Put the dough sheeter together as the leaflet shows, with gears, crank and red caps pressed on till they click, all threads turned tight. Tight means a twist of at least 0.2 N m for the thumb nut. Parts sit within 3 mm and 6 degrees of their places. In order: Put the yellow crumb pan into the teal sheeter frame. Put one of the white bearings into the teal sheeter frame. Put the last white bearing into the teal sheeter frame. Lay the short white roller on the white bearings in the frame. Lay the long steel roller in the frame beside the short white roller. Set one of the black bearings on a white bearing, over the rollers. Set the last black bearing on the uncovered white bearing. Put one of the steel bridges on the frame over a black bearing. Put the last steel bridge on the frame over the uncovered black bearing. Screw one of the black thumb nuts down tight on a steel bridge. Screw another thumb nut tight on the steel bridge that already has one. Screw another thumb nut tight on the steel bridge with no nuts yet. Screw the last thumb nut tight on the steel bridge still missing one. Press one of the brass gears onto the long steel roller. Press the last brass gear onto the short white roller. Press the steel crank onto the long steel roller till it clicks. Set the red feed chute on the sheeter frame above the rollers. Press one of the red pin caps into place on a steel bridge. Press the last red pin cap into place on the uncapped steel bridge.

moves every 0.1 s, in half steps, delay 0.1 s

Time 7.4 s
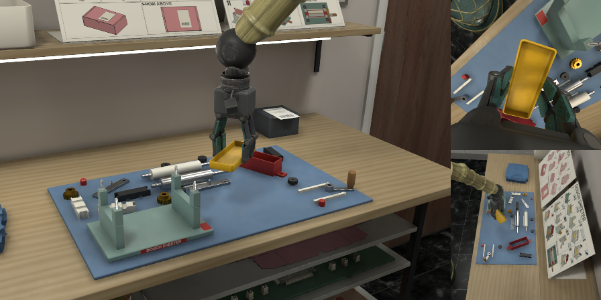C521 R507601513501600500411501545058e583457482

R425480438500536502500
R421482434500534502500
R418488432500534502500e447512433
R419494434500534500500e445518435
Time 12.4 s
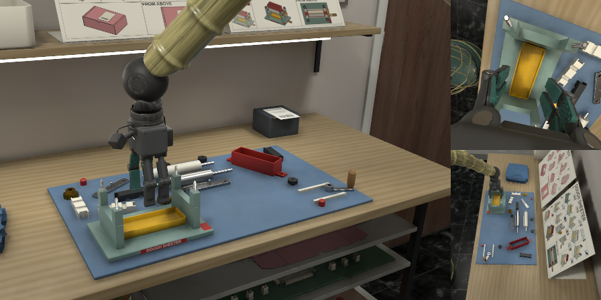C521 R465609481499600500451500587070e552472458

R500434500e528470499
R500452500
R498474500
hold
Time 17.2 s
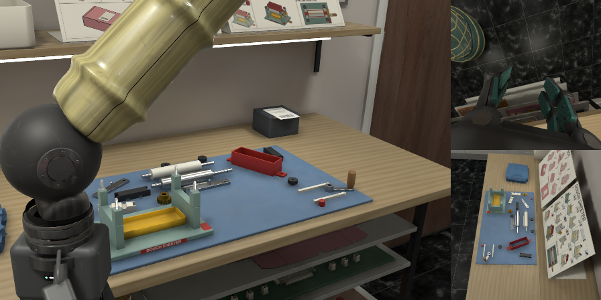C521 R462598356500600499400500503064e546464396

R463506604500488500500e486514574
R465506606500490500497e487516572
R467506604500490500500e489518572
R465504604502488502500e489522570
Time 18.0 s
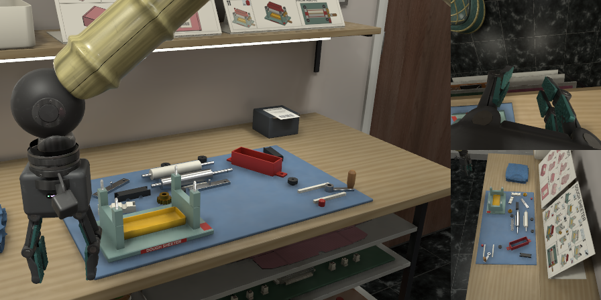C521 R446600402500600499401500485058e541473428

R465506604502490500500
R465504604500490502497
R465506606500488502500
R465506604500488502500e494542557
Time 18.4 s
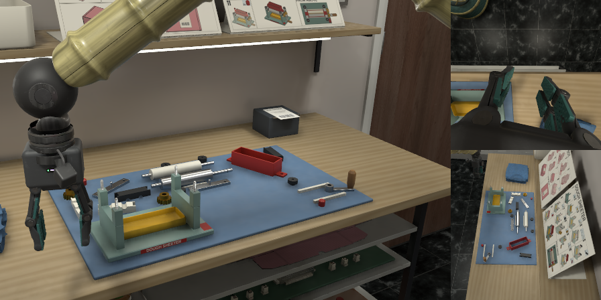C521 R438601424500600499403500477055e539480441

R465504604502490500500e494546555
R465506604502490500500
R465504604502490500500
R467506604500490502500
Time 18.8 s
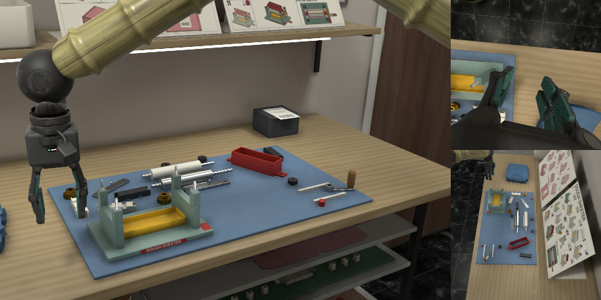C521 R430603447500600500405500469055e537490453

R467504604500490502500
R467506606502490502500e486562536
R471506604502490500500
R479510605502492500500
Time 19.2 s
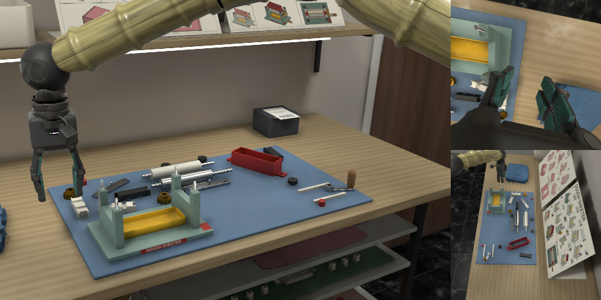C521 R423604470500600500407500462055e534502461

R493514603500492502500
R506518598500492502500
R513518589502494502500
R511516569502496500500
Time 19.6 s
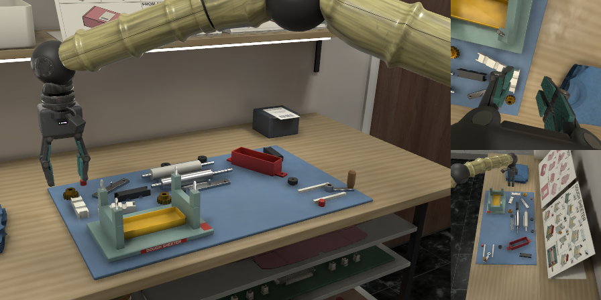C521 R420607493500600499410500456055e533514468

R508510537
R503502510
hold
hold
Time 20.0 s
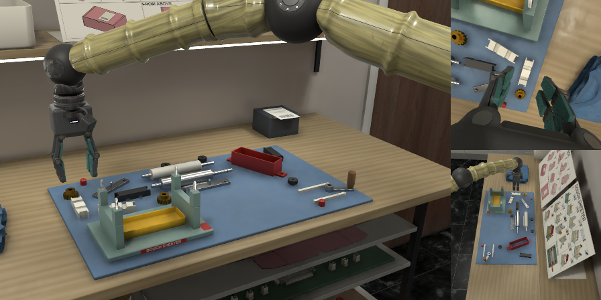C521 R422610502501600500411500455055e533519471

hold
hold
hold
R502496496
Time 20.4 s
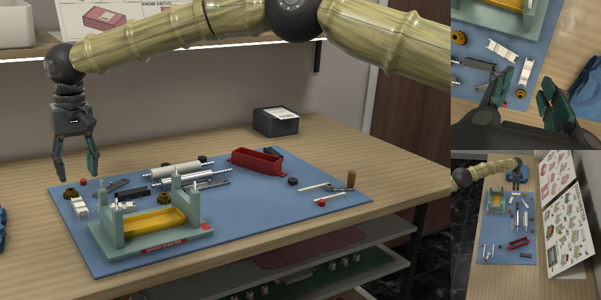C521 R422610502500600500411500455055e533519471

hold
hold
hold
R500518502
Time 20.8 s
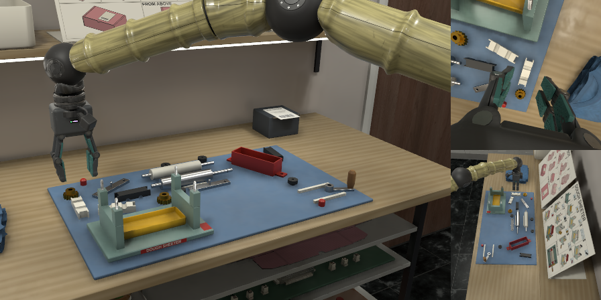C521 R422610502500600500411500455055e533518471

R500538502
R500554504498500502500
R500554504e495534513
R502544502
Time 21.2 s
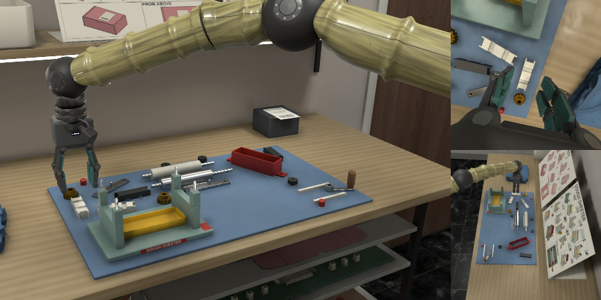C521 R422618503500600499411499455055e532522471

R502532500
R500516496
hold
hold
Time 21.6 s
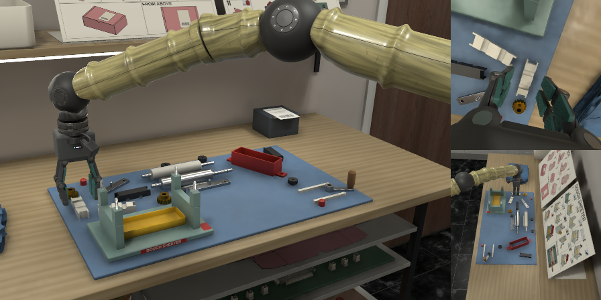C521 R422624503500600499411499455055e531527472

R502496500
R502498500
hold
R500504498500502500481
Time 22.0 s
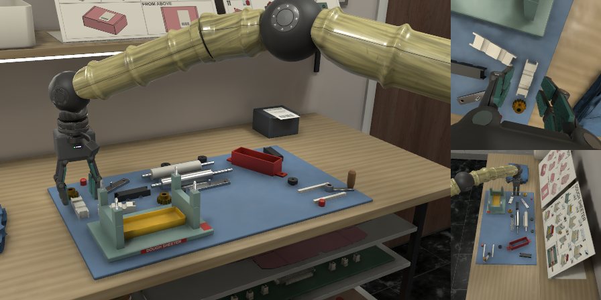C521 R422624503499600499411499455055e532527472

R500516498
R500524498
R500526498
R502518500
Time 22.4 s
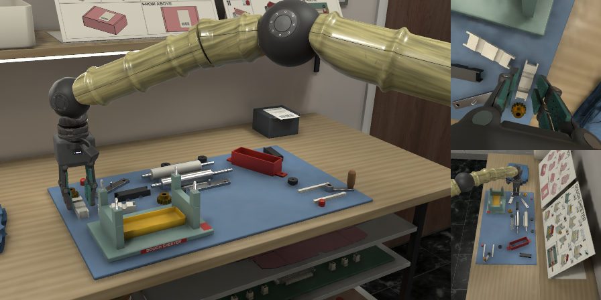C521 R422628503500600499410499456036e531529472

R502510500
hold
hold
R500498498500500500478
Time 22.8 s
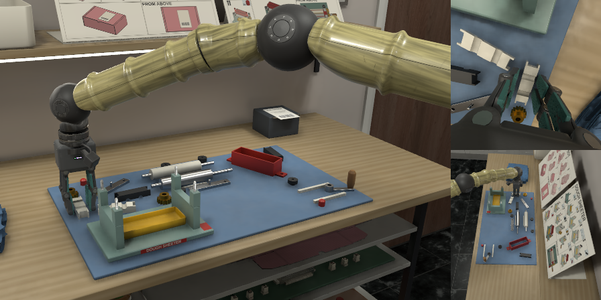C521 R422631503499600499410499456036e530531471

hold
hold
hold
hold
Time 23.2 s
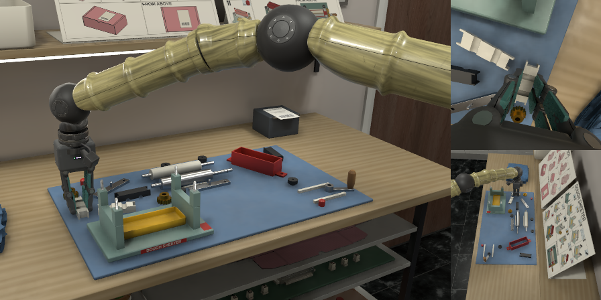C521 R422630503500600499410499456023e530532471

hold
R502478496
R503454490
R509428473500498500500
R515414454
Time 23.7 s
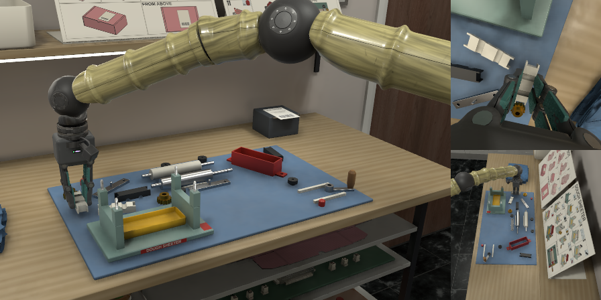C521 R422625502499600499411499455023e531528472

R518404442500498498500
R523406435500498498500e530412497
R533414432500498498500e536412500
R543426433500498498500e542412502
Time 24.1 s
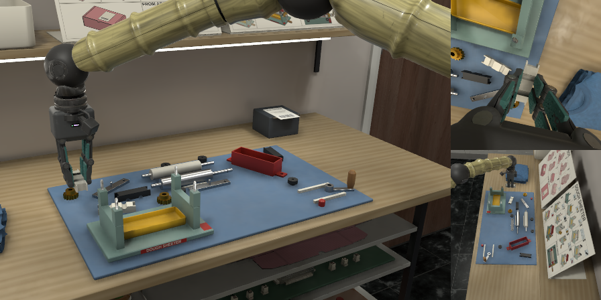C521 R426606489499600499411499454023e537509471

R555448434500496498500
R565468435
R565490447500498500500
R554502460
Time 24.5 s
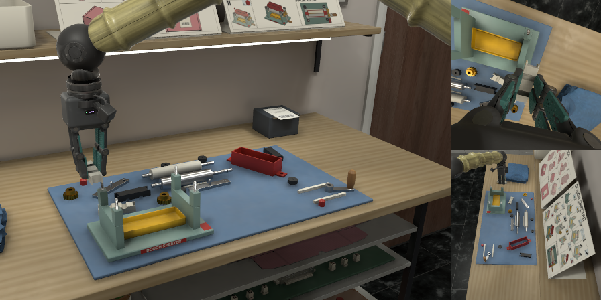C521 R438596476500600500412499452023e547490472

R539516472
R528526481500498498500
R517532488
R510532495e494512505
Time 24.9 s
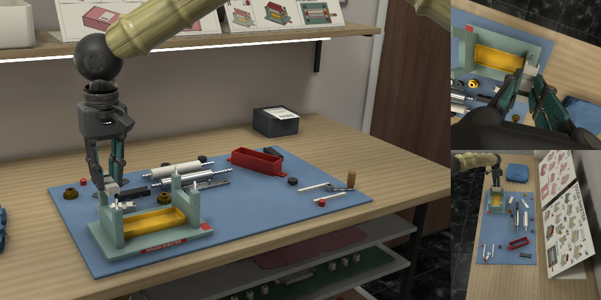C521 R446601471500600500413500451023e551484472

R504520498e497512506
hold
hold
hold
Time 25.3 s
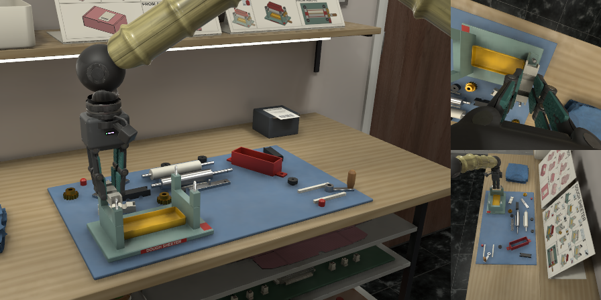C521 R447604471500600500413500451023e551486473

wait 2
R500500500
R500502498
R500506498
R500508498
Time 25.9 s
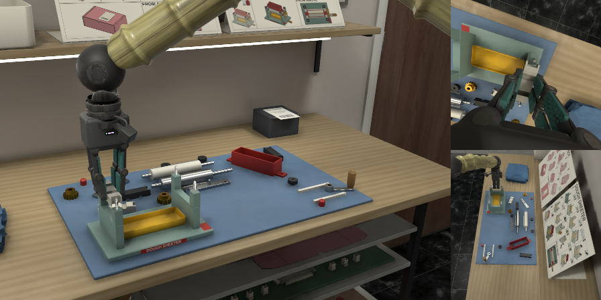C521 R447604471500600500413500451023e551486473

R500510498
R502510498
R502508500
R502508500
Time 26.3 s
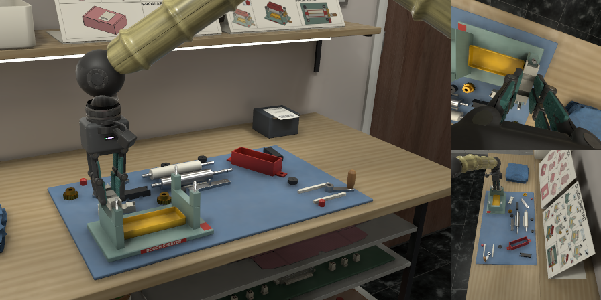C521 R447607470500600500413500451023e550487473

R500508500
R500508498
R500508498
R502510498
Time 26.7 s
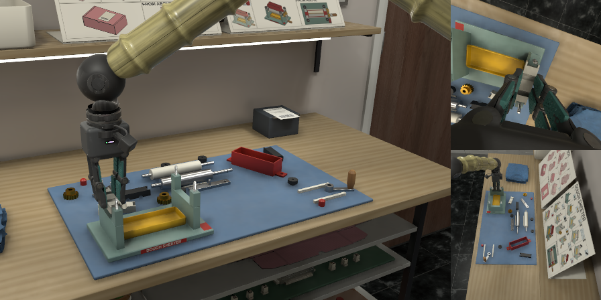C521 R447609471500600500413500451023e549488473

R502510498
R502510500
R500508500
R500508498
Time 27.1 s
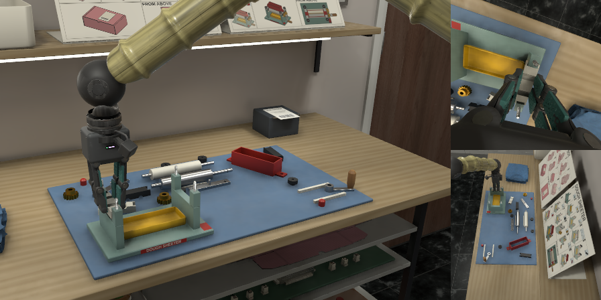C521 R447612471500600500413500451023e548489473

R502508498
R502510498
hold
R500502500
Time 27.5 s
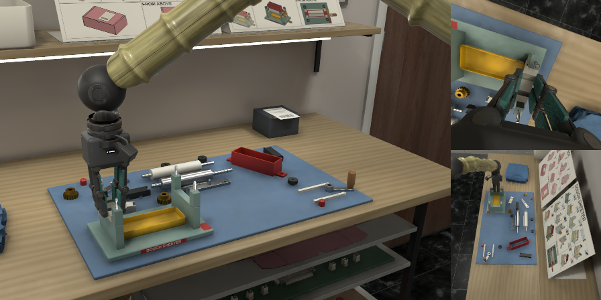C521 R447614470500600500413500451023e547490472

R500500500500500500510
hold
hold
R502500498
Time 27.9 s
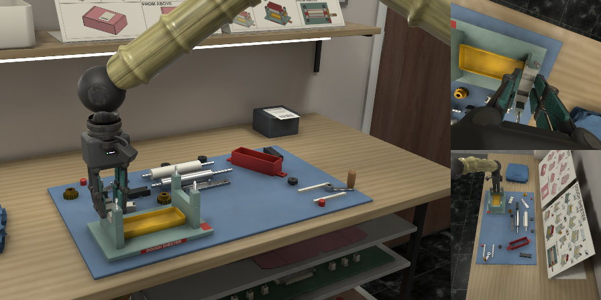C521 R447614471500600499413500451028e547491473

hold
hold
hold
R500476500
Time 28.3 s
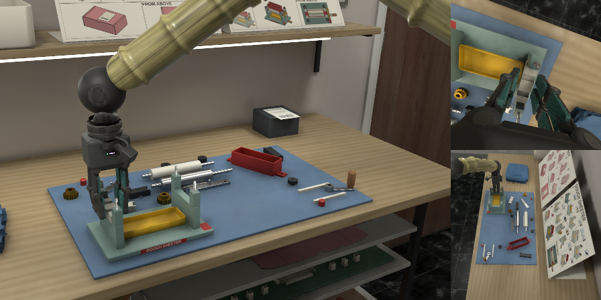C521 R447614470500600500413500451033e547491472

R500452500e516480502
R500440502500496500500e521478506
R501442508500488500505e519484512
R497448530500470500500e523496528
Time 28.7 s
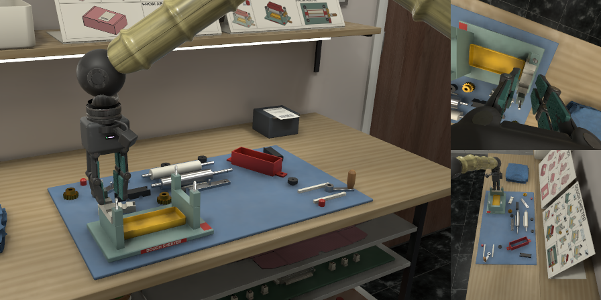C521 R447605471500600499414500449034e550487473

R496458553500452500507e523512542
R498476573500440500500e522530554
R498492579500432500505e518542556
R498516577500430500500e509552551
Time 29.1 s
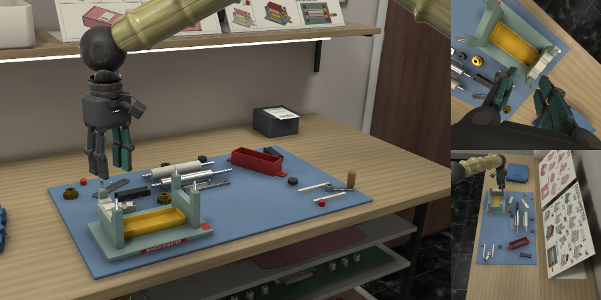C521 R446598483500600499438499421047e555489481

R495536567500430500504e502556542
R494562557500428500500e492566535
R491580549502428502500e485570528
R490584539502434502500e484566520
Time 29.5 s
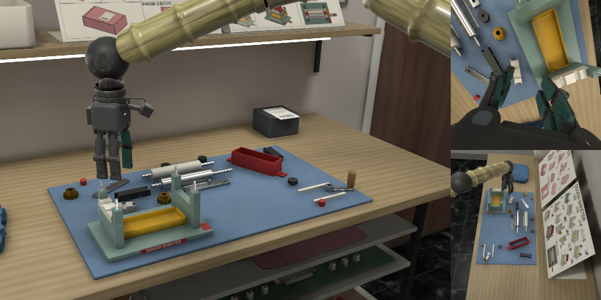C521 R445605496501600499480499402054e555502491

R493576527502446502500e485558514
R497560514500464502500e487542507
R498542504500480502500e492526503
R500518496
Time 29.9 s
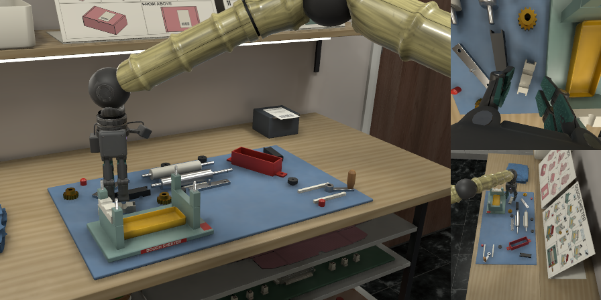C521 R443623503500600499521499402054e552514494

R502504496
hold
hold
hold
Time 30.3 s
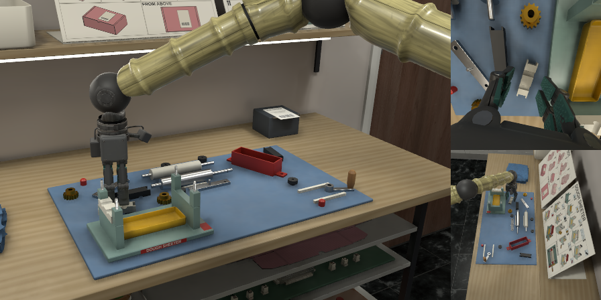C521 R443624503500600500523500403054e552515494

hold
R500512498500500500482
R500524500
R500530502
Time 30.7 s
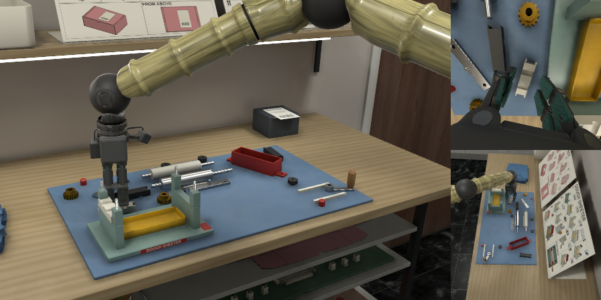C521 R443626502500600500523500403038e551516494

R500524502
R502514498
R502504496
hold
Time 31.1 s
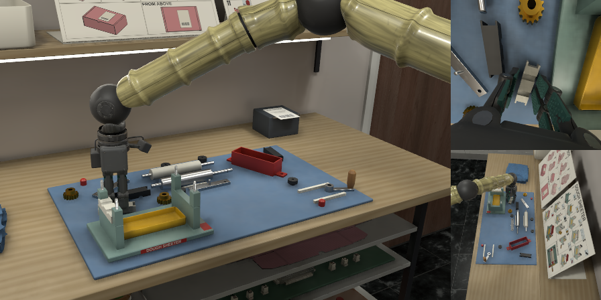C521 R443631503500600499523499403036e550518493

hold
hold
R502498498500500500478
hold
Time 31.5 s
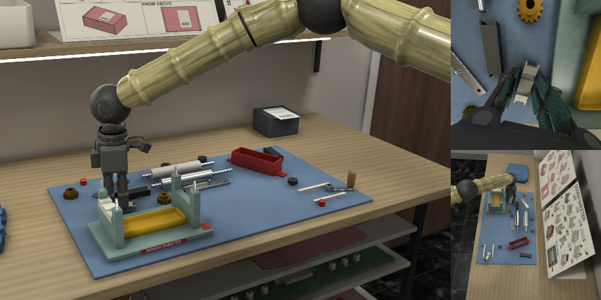C521 R443630503500600500523500403036e550518493

hold
hold
hold
hold
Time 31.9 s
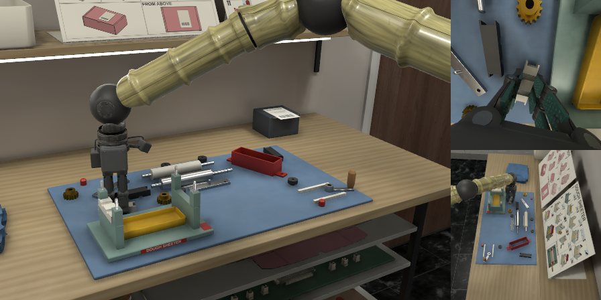C521 R443630503500600499523499403023e550518493

hold
R502484500500502500500
R508466497500508500500
R523448490502522500500
R540440480502538500500e542448518
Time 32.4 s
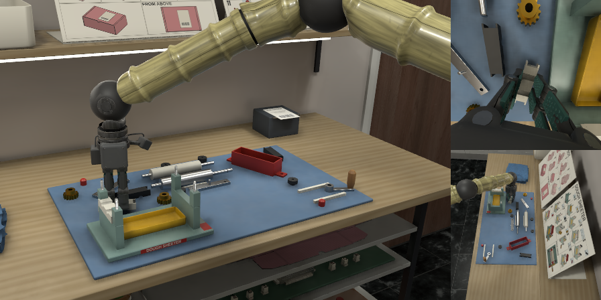C521 R443628503500600499520499402023e551516494

R555432472500552500500e557444528
R565432469500562500500e561438526
R571432466500568500500
R575434466500574498500
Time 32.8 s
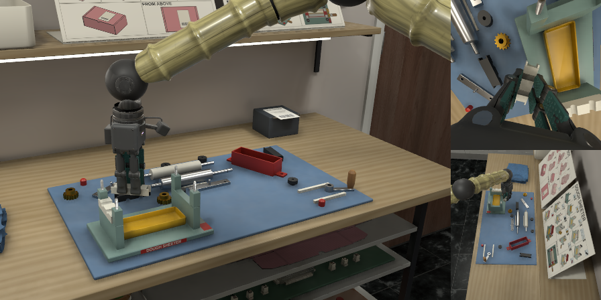C521 R454615498499600500485500401023e562503499

R577436468500574498500
R580442473500572498500e559424492
R573456482500562500500e553438492
R561476491500550498500e541452492
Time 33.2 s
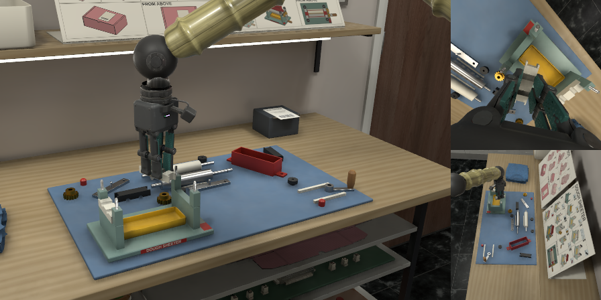C521 R470602492499600501437500423023e576485498

R548496499498538498500e527468493
R538510500498532496500e516482496
R526518497498524498500
R514526497500514498500
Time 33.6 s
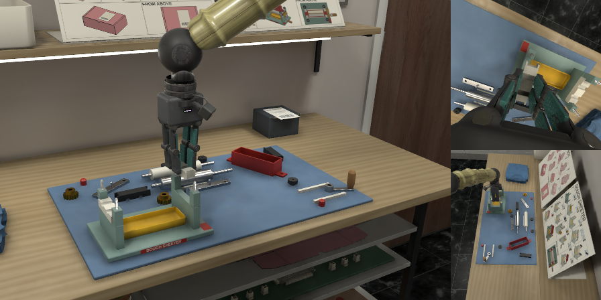C521 R481600491500600500416500446023e583477497

R506526499
hold
hold
R502496498
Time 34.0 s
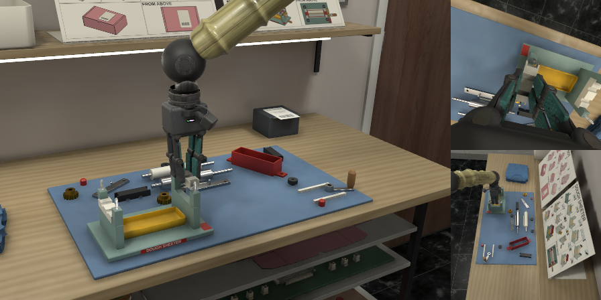C521 R483605491501600500413501451023e581478496

hold
hold
R500500498
R500502498
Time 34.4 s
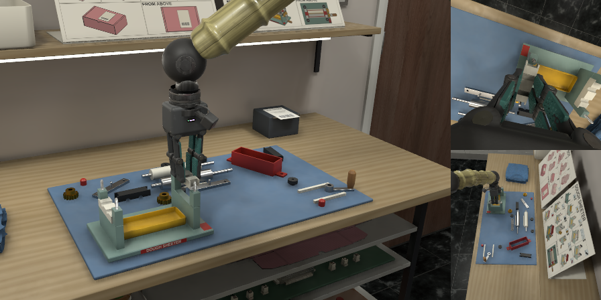C521 R483604491501600500413500451023e581478496

R500504498500500502500
R500506498
R502508498
R502510498
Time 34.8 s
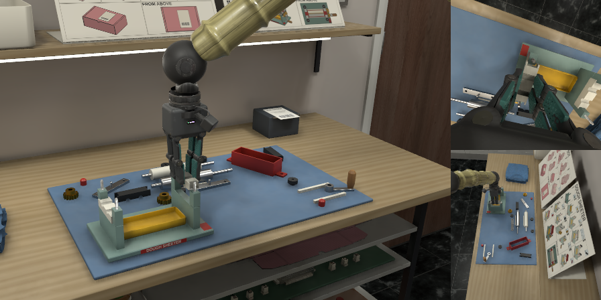C521 R483605491500600500413500451023e581478496

R502510500
R500508500
R500508498
R500508498
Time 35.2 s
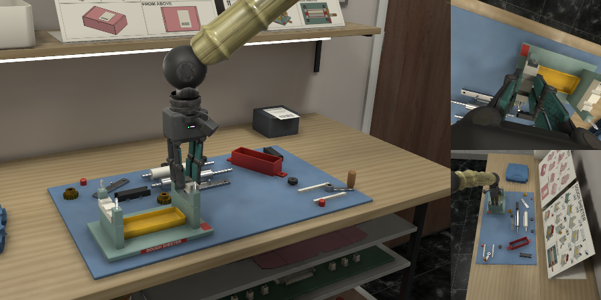C521 R483608491500600500413500451023e580479496

R502508498e499508506
R502508498
R502510500
R500510498
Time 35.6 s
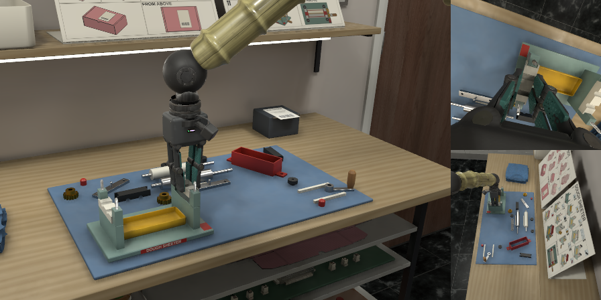C521 R483610491500600500413500451023e579480497

R500510498
R502508500
R502508500
R502508498
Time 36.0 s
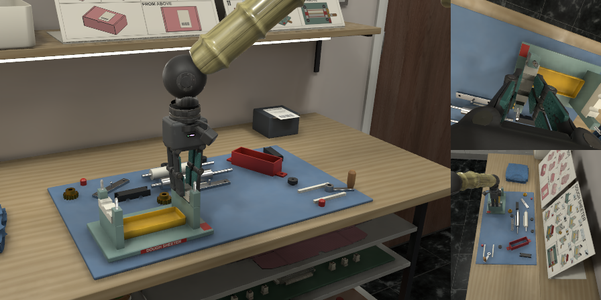C521 R483612491500600500413500451023e578481497

R500508498
R500504498
R500500498500500500510
hold
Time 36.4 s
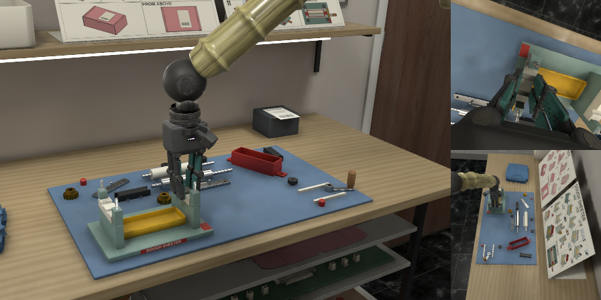C521 R483614491500600500413500451023e577482497

hold
hold
R502500500
hold
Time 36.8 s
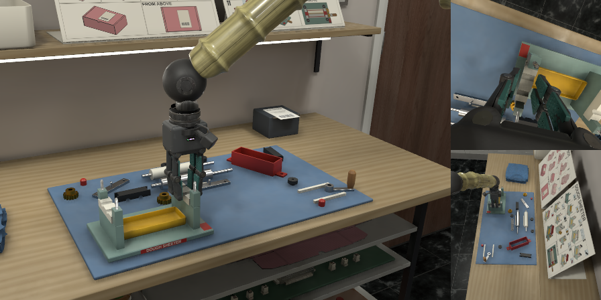C521 R483614491500600500413500451033e577482497

hold
hold
R500474498
R500452500e522482502
R500438504500496500500e529482505
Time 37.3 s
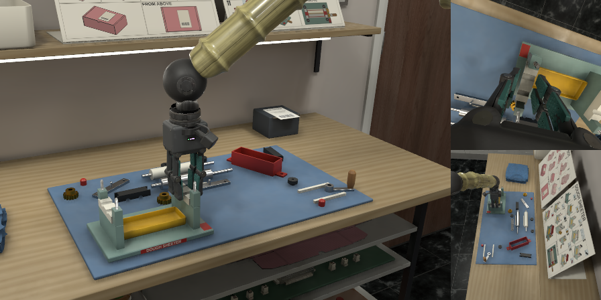C521 R483613491500600500413500451033e578481497

R501440512500488500503e529488509
R497448532500476500500e531504523
R494460557500462500507e532522537
R496482579500448498500e530546551
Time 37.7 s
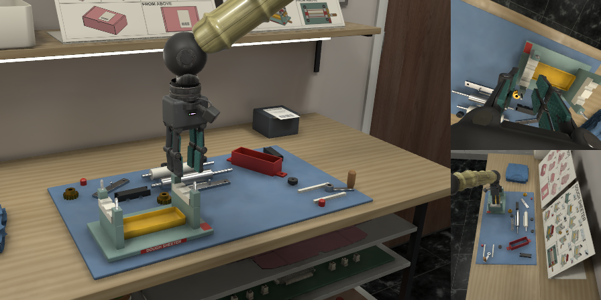C521 R482602493499600500416499445036e585479499

R498500595500438498506e526562558
R495522605500430500500e520576558
R493536609500424500505e514586555
R494544611500420500500e507588548
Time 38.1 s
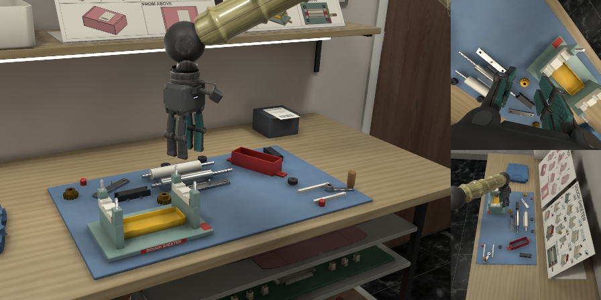C521 R481600514500600499450499413047e590491511

R492546611502420502500e500586540
R491546608502424502500e493580531
R490544600502430502500e486574522
R493540585502442502500e481562512
